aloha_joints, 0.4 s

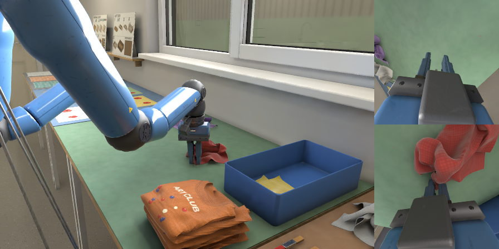R joints -30 28 72 -2 -99 -19, 536 43 794, 3 -2 -100, 75 -66 4, 13. L joints 15 -20 136 5 -97 -104, 362 271 847, 34 0 -94, -94 0 -34, 30. Torso joints 638. Base. Camera 41 -688 1209, 51 80 -32, 84 -54 0
[0.260, -0.343, 2.377, 0.085, -1.694, -1.808, 0.32, -0.532, 0.488, 1.257, -0.038, -1.731, -0.327, 0.14, 0.638, 0.000, 0.000, 0.000]

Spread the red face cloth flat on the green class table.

[0.259, -0.342, 2.377, 0.085, -1.696, -1.808, 0.32, -0.529, 0.492, 1.248, -0.030, -1.732, -0.329, 0.08, 0.638, 0.000, 0.000, 0.000]
